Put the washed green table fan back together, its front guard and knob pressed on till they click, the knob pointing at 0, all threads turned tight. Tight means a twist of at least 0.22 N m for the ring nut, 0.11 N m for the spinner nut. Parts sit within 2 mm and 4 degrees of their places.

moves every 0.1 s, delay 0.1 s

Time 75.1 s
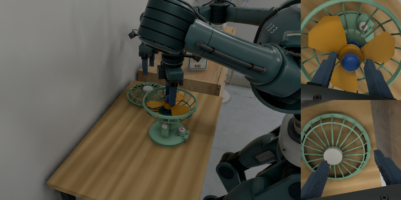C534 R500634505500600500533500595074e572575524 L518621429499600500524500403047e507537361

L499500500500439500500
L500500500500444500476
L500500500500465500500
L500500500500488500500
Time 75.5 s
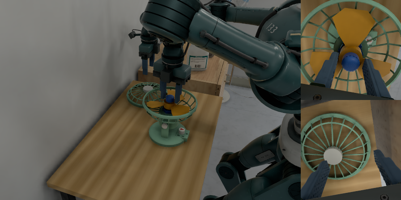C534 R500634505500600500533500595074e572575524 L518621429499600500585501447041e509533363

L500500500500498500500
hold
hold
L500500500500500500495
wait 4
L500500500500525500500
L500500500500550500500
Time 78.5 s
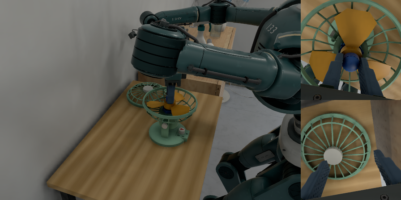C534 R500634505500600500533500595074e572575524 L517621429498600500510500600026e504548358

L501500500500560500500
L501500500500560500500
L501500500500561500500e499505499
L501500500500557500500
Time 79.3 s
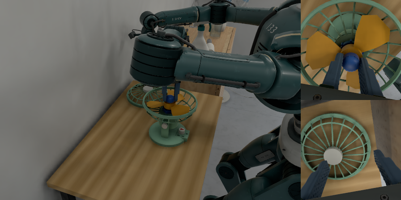C534 R500634505500600500533500595074e572575524 L518622429499600500600501506026e503552357

L500500500500442500500
L500500500500440500500e501495501
L500500500500440500500
L500500500500440500500e501494501
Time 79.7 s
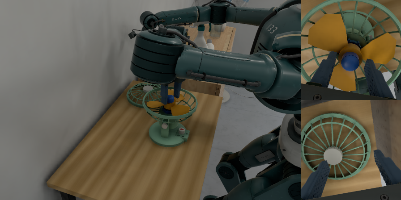C534 R500634504500600500533500595074e572575524 L518622429499600500567501574047e504550357

L500500500500440500500
L499500500500439500500
L500500500500440500500e502493502
L500500500500440500500
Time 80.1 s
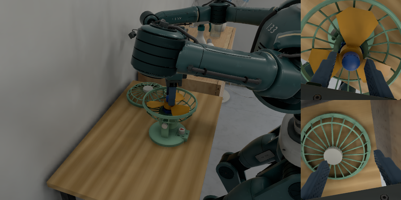C534 R500634505500600500533500595074e572575524 L518622429499600500495500600047e504548358

L500500500500440500500
L500500500500440500500
L500500500500440500500e502492502
L500500500500440501500
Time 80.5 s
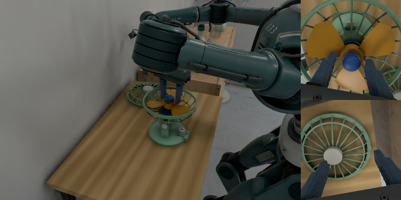C534 R500634505500600500533500595074e572575524 L518622429499600500414499550047e505546358

L500500500500440501500
L500500500500440500500e502493501
L500500500500440500500
L500499500500441500500
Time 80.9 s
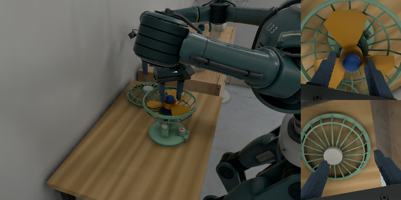C534 R500634505500600500533500595074e572575524 L518622429499600500407499463047e505543359

L500500500500440500500e503492502
L500500500500439500500
L500500500500440500500
L500500500500441500500
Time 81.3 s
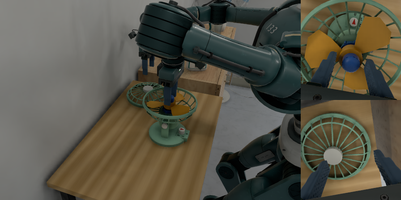C534 R500634505500600500533500595074e572575524 L518622429499600500470500405047e507539360

L500500500500441500500e504489504
L499500500500440500500
L500500500500440500500
L500500500500444500475
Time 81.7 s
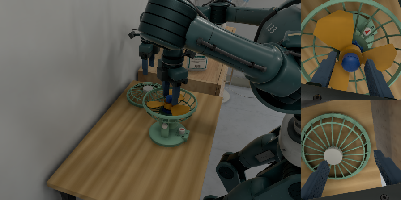C534 R500634505500600500533500595074e572575524 L518622429499600500545501411047e508536361

L500500500500464500500
hold
L500500500
hold
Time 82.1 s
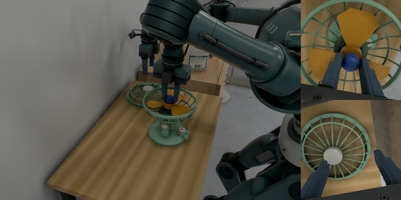C534 R500634505500600500533500595074e572575524 L518622429499600500590501456029e509533362

L500500500499500500500
L500500500499500500495
L500500500500500500500
hold
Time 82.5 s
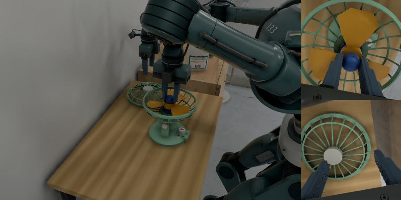C534 R500634505500600500533500595074e572575524 L518622429499600500590501456027e509533363

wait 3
L500500500500525500500e499502499
L500500500500550500500
L500500500500560500500
L500500500500560500500
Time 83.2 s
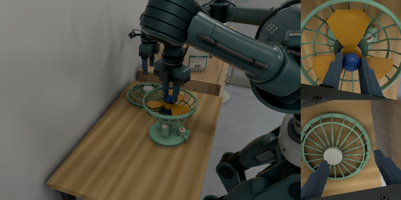C534 R500634505500600500533500595074e572575524 L518622429499600500569501428027e508535362

L500500500500560500500e497508497
L500500500500560500500
L500500500500560500500
L500500500500561500500e498507498
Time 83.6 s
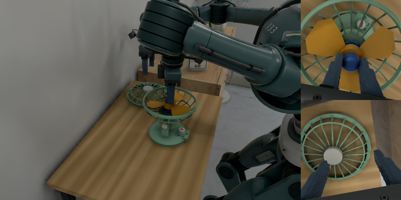C534 R500634505500600500533500595074e572575524 L518622429499600500488500401027e507539360

L500500500500561500500
L500500500500560500500
L501500500500560500500e498506499
L501500501500560500500
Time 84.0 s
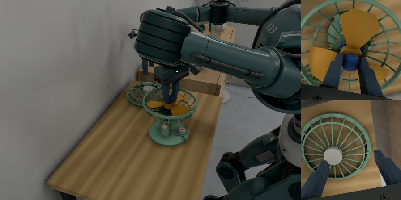C534 R500634505500600500533500595074e572575524 L518622429499600500415499448027e506543359

L501500501500560500500
L501500500500560500500e498507498
L501500500500560500500
L501500500500560500500e499504500
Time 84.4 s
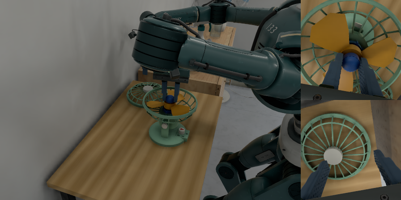C534 R500634505500600500533500595074e572575524 L518622429499600500406499534027e505545358

L501500501500560500500
L501500501500560500500
L501501500500560500500e499504499
L501501500500561500500
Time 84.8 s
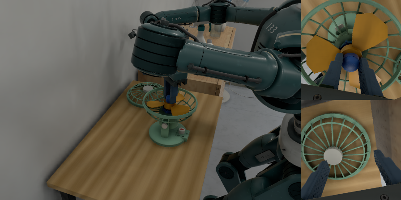C534 R500634505500600500533500595074e572575524 L518622429499600500456499590027e504548358

L502500500500561500500
L502501500500560499500e499504499
L501501500500560499500
L501501499500560500500
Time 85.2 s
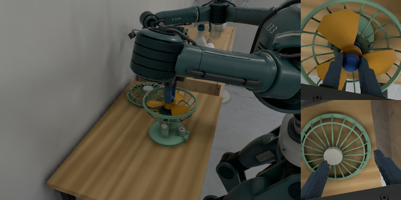C534 R500634505500600500533500595074e572575524 L517622429499600500553501585027e504550358

L501501499500561499500e499505498
L501501499500556499500
L501500499500535500500
L501500499500510500520
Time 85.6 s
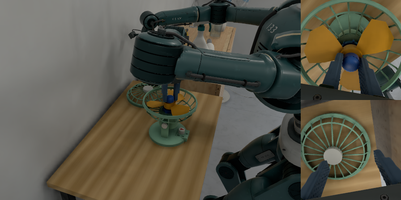C534 R500634505500600500533500595074e572575524 L518622429499600500599501515027e503552357

L501500499499480500500
L501500499499457500500e501494502
L500500500500447500500
L500500501501445500500
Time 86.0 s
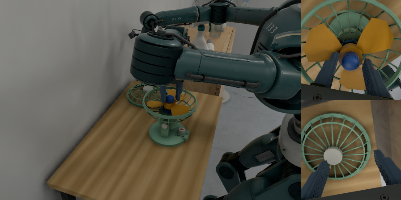C534 R500634504500600500533500595074e572575524 L518622429499600500594501534045e503551357

L500501500500444500500e501495501
L500500500500445500500
L500499500500445500500
L500500500500445500500
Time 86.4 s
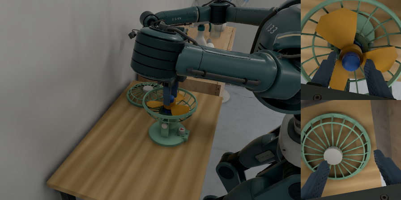C534 R500634504500600500533500595074e572575524 L518622429499600500548501587047e504549358

L499501500500445500500e501494501
L500500500500446500500
L500499500500446500500
L500500500500445500500
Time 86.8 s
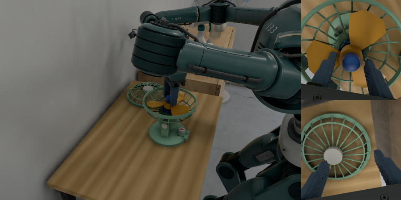C534 R500634505500600500533500595074e572575524 L518622429499600500460500592047e504547358

L500500500500445500500e502493502
L500500500500445500500
L500500500500445501500
L500500500500449500476
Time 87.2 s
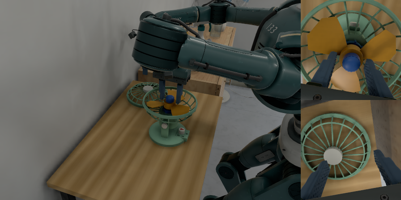C534 R500634505500600500533500595074e572575524 L518622429499600500410499543047e505545359

L500500500500468500500
hold
hold
L500500500500500500500
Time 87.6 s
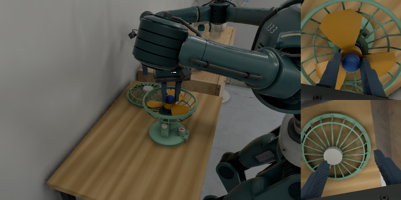C534 R500634505500600500533500595074e572575524 L518622429499600500401499486028e505544359

hold
L501500500500500500494
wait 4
L501500500500523500490e500500500
L501500500500545500500
L501500500500554500500e499504499
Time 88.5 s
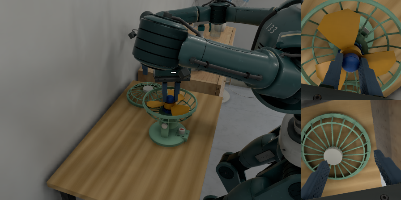C534 R500634505500600500533500595074e572575524 L518622429499600500400499498026e505544359

L501500500500555500500
L501501500500555500500
L501501500500555500500e499504499
L501501500500556499500
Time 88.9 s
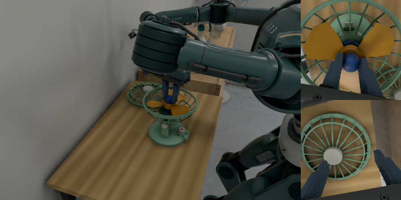C534 R500634505500600500533500595074e572575524 L517622429498600500428499569026e504547358

L502501500500555500500
L502501500500555500500e499504500
L502501500500556499500
L501501500500556499500
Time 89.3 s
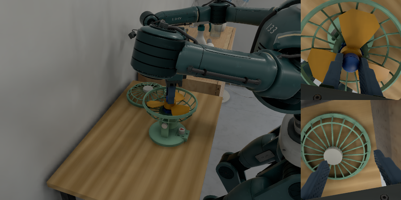C534 R500634505500600500533500595074e572575524 L517622429498600500501500600026e504548358

L502501499500554499500e499504499
L502501499500546500500
L501502499500538500500
L501502499500528499500
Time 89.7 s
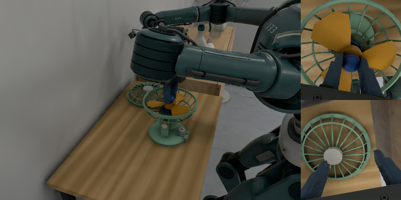C534 R500634505500600500533500595074e572575524 L517622429498600500563501577026e504550358

L501502499499520499500
L501502499500514499500
L501502499500510499500
hold
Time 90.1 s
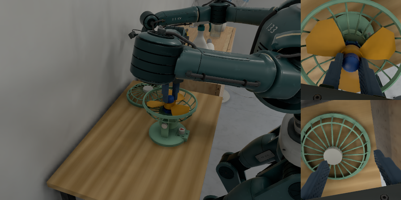C534 R500634505500600500533500595074e572575524 L518622429499600500588501548026e503551357

hold
L500500500500500500500
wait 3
L500500500500500500514
hold
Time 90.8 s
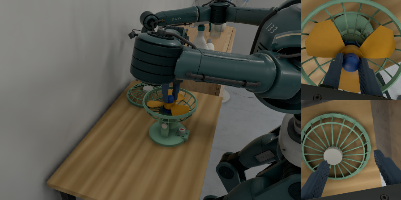C534 R500634505500600500533500595074e572575524 L518622429499600500590501544026e503551357

hold
hold
R500500499 L500499500
R500503487 L500490499500501500500
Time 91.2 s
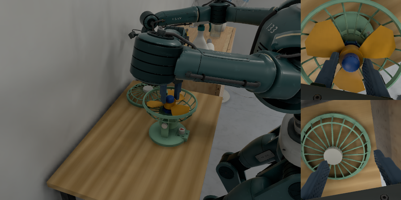C534 R500634505500600500533500595074e572575524 L518622429499600500590501544040e503552357

R500507472 L501478498500501500540
R501512468 L501474490500499500540
R501516475 L501478479500497500540
R500512486 L501484464500494499540
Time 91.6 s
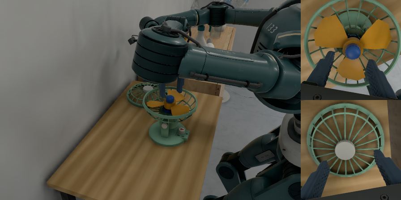C534 R500637494500600500533500595074e570577521 L518614426499600501589501545058e505549354

R500505495 L500487450499492499540
L501491441499492500538e528510439
R500500500 L501494439500492500500e536516437
L502496438500491500500
